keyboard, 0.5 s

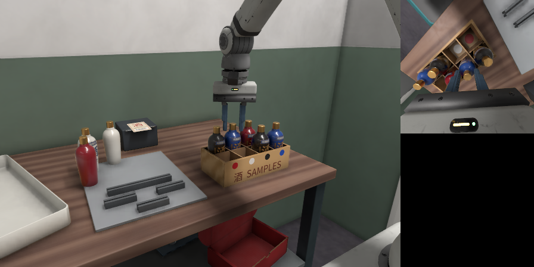R 90 238 729, 0 100 0, -100 0 8, 33. Base. Camera 363, 0 33 94, 100 0 0

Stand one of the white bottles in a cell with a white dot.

> a2 r19 w1 z7
